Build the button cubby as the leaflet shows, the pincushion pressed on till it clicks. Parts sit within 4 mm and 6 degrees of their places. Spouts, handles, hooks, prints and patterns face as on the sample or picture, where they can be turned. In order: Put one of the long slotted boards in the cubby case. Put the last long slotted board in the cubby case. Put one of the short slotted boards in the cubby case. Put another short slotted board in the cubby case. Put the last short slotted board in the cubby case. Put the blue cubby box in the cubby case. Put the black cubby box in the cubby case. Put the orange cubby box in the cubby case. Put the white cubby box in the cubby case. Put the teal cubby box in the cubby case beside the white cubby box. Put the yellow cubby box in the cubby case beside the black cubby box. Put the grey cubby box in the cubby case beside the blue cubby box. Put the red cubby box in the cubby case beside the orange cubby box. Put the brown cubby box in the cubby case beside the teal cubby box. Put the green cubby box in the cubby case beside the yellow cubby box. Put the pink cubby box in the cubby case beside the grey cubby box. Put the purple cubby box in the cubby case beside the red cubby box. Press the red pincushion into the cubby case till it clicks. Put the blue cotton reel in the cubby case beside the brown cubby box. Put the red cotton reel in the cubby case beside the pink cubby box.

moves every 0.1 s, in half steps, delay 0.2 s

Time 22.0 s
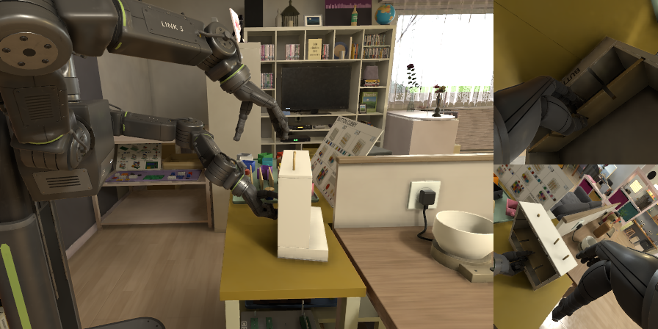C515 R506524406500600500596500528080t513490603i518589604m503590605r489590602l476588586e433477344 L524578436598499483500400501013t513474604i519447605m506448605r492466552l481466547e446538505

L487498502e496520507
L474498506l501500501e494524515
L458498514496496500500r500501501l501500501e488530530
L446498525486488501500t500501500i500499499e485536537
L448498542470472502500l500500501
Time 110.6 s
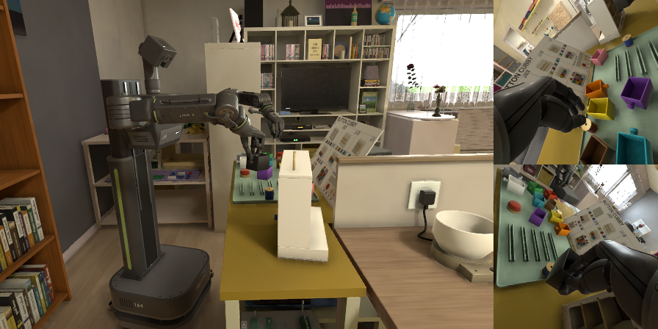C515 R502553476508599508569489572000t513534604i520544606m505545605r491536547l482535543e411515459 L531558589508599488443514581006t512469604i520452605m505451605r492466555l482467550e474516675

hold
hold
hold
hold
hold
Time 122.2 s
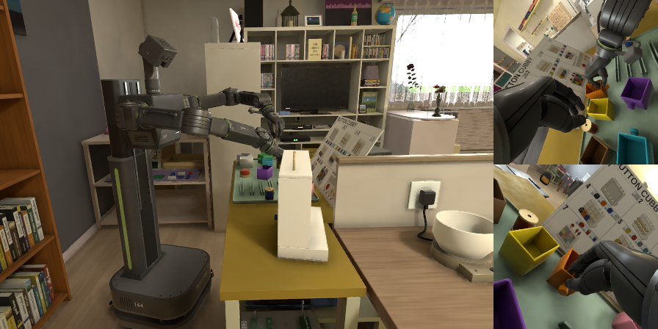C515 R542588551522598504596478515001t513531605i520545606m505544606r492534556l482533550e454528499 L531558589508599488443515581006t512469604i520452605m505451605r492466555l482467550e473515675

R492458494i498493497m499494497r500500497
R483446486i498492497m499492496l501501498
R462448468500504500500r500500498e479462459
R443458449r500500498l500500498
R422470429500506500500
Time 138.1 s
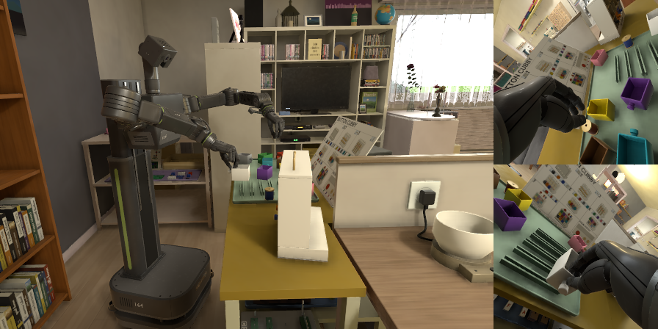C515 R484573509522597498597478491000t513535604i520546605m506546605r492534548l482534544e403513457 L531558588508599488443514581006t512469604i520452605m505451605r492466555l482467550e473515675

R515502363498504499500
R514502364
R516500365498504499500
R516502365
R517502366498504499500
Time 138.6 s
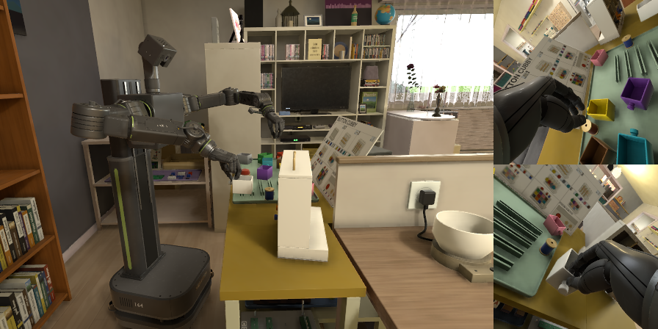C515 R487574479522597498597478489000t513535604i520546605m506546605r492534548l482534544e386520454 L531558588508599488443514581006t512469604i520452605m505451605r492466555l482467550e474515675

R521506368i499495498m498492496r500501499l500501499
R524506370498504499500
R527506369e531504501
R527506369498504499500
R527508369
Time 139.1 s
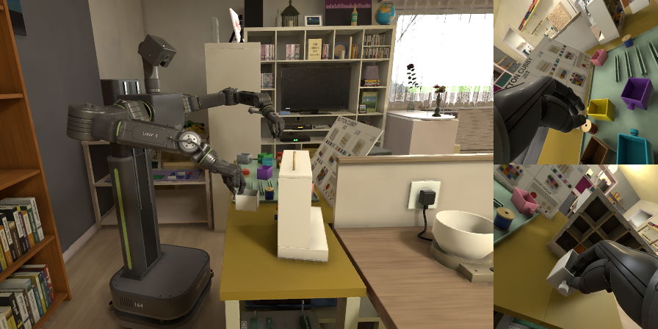C515 R492576449522597497596478486000t513535604i520546605m505545605r492535547l482534543e386521454 L531558588508599488443514581006t512469604i520452605m505451605r492466555l482467550e474515675

R529506375
R530506389498502499500
R532504411
R529504445
R523502474
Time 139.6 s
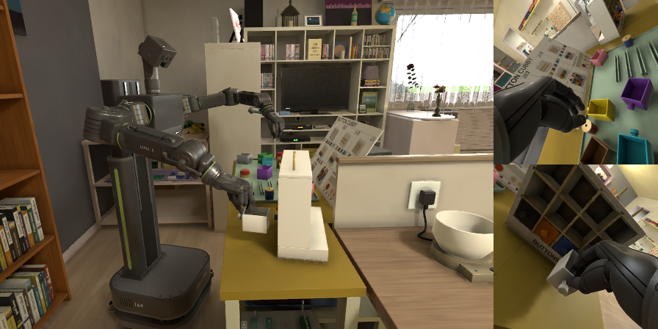C515 R497577423522597497596477485000t513535604i520546605m505545605r492535547l482534543e396523455 L531558588509599488443514581006t512469604i520452605m505451605r492466555l482467550e473515675

R514500494
hold
hold
hold
hold
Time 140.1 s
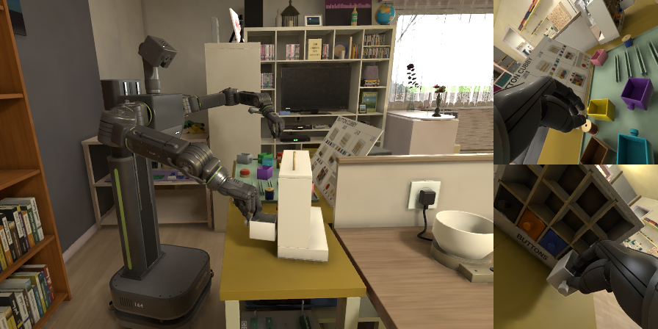C515 R501578418522597496596477485000t513535604i520546605m505545605r492535547l482534543e405526457 L531558588508599488443514581006t512469604i520452605m505451605r492466555l482467550e473515675

hold
Rt501512496i498493498r500501499l500501500
R499496506
hold
hold
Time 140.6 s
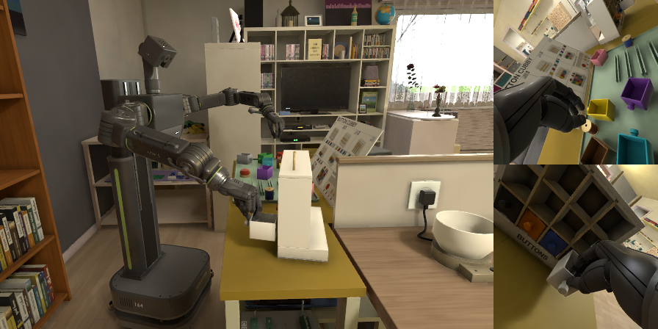C515 R501578418522597496596477485000t513535604i520546605m505545605r492536547l482535543e405526457 L531558588508599488443514581006t512469604i520452605m505451605r492466555l482467550e473515675

hold
R498500504500498500500
R501502503500494500500
R508502502
R513500500500494500500
R513498500
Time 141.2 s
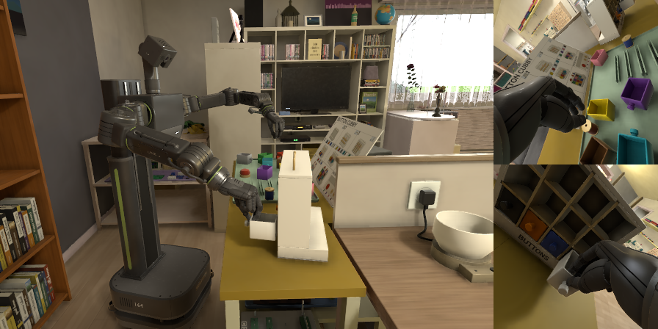C515 R501578418522597497596477486000t512534605i520546605m504545605r492536547l481535543e405526457 L531558588508599488443514581006t512469604i520452605m505451605r492466555l482467550e473515675

R509498500
R506498501t500513495m500494497
hold
hold
hold
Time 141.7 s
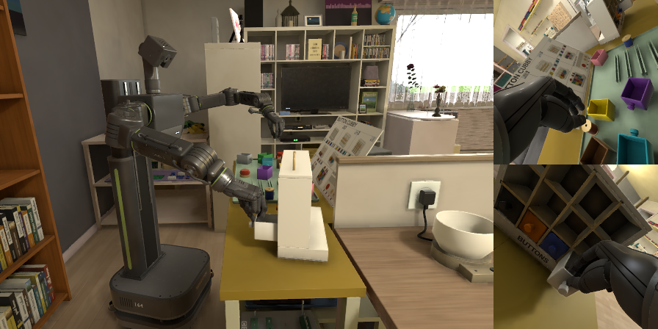C515 R504579418522597497597478488000t512534605i520546605m505545605r492536547l481535543e409528458 L531558588508599488443514581006t512469604i520452605m505451605r492466555l482467550e473515675

R504498500
R513498500500502496500
R528498499499502481500
R538498498497502467500
R534500496494500460500
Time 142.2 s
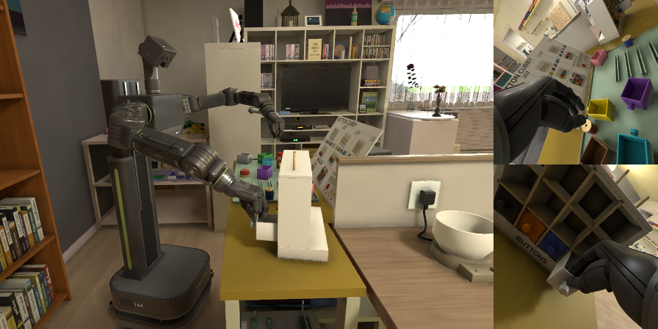C515 R505579418523597497597477488000t512534604i520546605m505545605r492536547l481535543e411528459 L531558588508599488443514581006t512469604i520452605m505451605r492466555l482467550e473515675

R524500497495502463500t501509496i499495498m500495497
R512498499494506469500t500503499i500498499m500498499
R504494502496508473500t500499500i500501500m500500499
R498490504496506473500t500499500i500501500m500501500e476544498
R495488502496504473500t500498500i500502500m500501500e477550501
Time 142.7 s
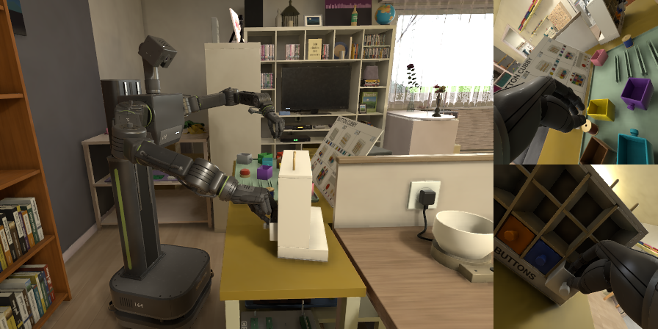C515 R513579416546589494588454488000t512534604i520546606m505546606r492536547l481535543e411536459 L531558588508599488443514581006t512469604i520452605m505451605r492466555l482467550e473515675

R493486501495502479500t500498500i500502500m500502500e480542503
R493484501498500487500t500498500
R487486502499500493500
R480492507r500499503l501498502
R466500509500500500500t501499500l500499502
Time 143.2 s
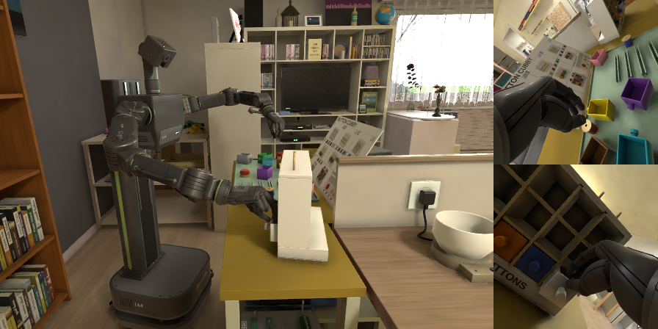C515 R513576416559580490579440487005t512531605i520549606m505549606r492536547l481535543e405544459 L531558588508599488443514581006t512469604i520452605m505451605r492466555l482467550e473515675

R455508508500500504500r500498506l500498505
R455522508501500510500i500499500r500499503l500499503
R463534505503500515500
R486538504504498518500r500500502l501500501
R509532500502498517500m500500499l500500502
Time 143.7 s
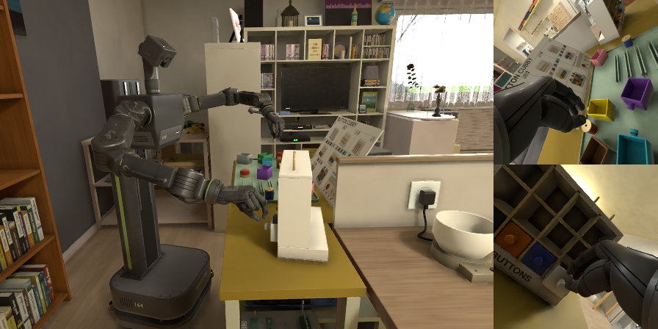C515 R506577417559580490579440487007t512530605i520549606m505549606r492534552l482533547e397543457 L531558588508599488443514581006t512469604i520452605m505451605r492466555l482467550e473515675

R528518499501500512500
R533506497501500507500r500500502
R529500497l501500501
R521498500l501500501
Rr500500501
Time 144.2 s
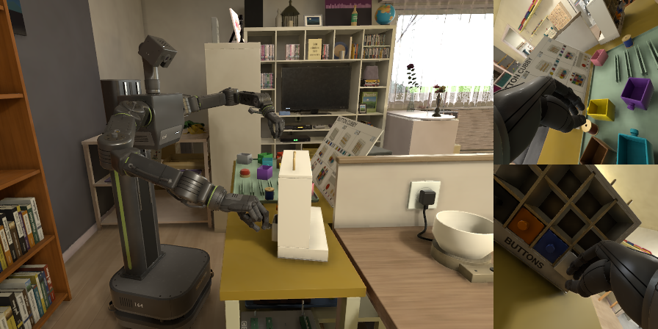C515 R507584417550586492585449486007t512529605i520548606m505549605r492534554l482533549e402542458 L531558588508599488443514581006t512469604i520452605m505451605r492466555l482467550e474515675

hold
R499498502
hold
Rm501500501
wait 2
R492492507t500498500i500503500m500503500 L502500517
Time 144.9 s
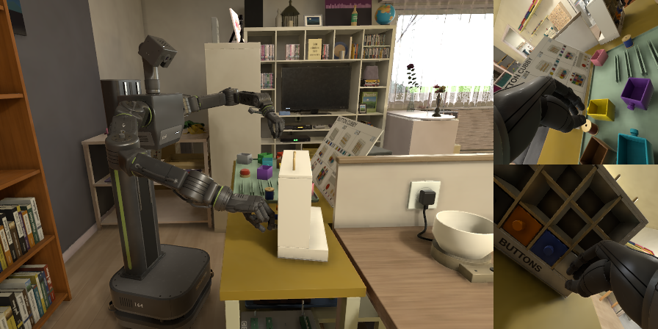C515 R510584416549587492585450486006t512529605i520548606m506549605r492534555l482533550e406543459 L531558588508599488443514581006t512469604i520452605m505451605r492466555l482467550e473515675

R487486516499498502500 L507500538
R484480539497492501500 L514500571
R483480566496482503500 L520498597
R490486599497474505500 L527498614
R501492621497466505500 L527500614
R507498635496462507500 L522500594502500501500
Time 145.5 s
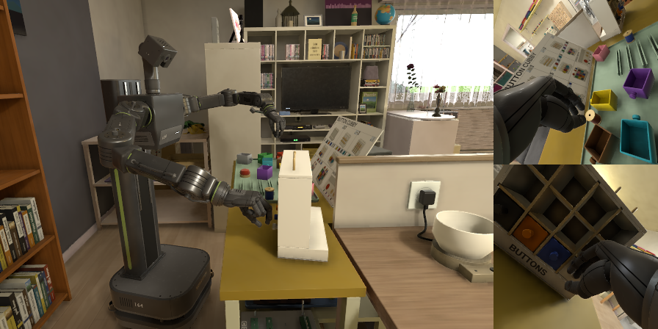C515 R508582422549587493586450490011t512528605i520551606m506552605r492534555l482533550e401540457 L534558598509599488442515581006t512469604i520452605m505451605r492466555l482467550e470517681

R509498639496460507500e505488498 L516500568
R511498640496460507500e513488500 L507498538
R511498640497460505500e519494503
R511498640497460505500e527498505
R511498640494460506500
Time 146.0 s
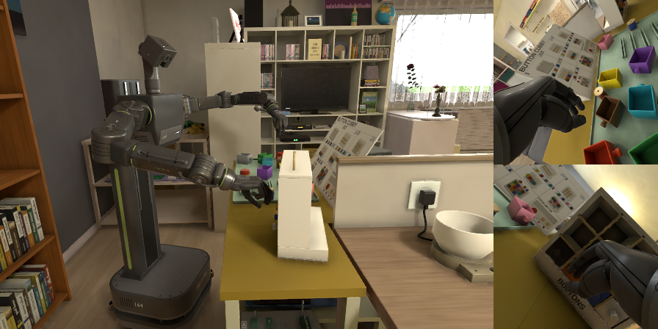C515 R509581450545589503588455516011t512528605i520551606m506552605r492534555l482533550e398537456 L538558617508599489443514581006t512469604i520452605m505451605r492466555l482467550e464520687

R511498640494462506500
R511498640496462507500
R509498639496462507500
R509498639496460507500e563502522
R509498639496460507500
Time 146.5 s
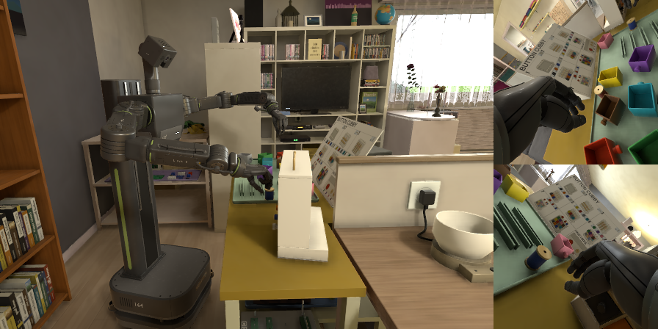C515 R512582481539591512581460542011t512528605i520551606m506552605r492534555l482533550e405536457 L538558618508599489443514581006t512469604i520452605m505451605r492466555l482467550e464520687

R511498640497460505500
R510500637497462505500
R510500637495462504500e580504545
R510498637494462506500
R511498640494462506500
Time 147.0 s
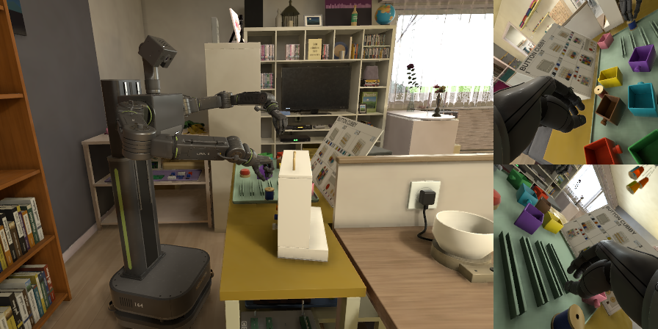C515 R516582515528594520565466568011t512528605i520551606m506552605r492534555l482533550e422538465 L538558618508599489442514581006t512469604i520452605m505451605r492466555l482467550e464520687

R509498639496462507500
R509498639497462505500e583508579
R510498637497462505500
R510498637495462504500 L498498499
R510498637494462506500
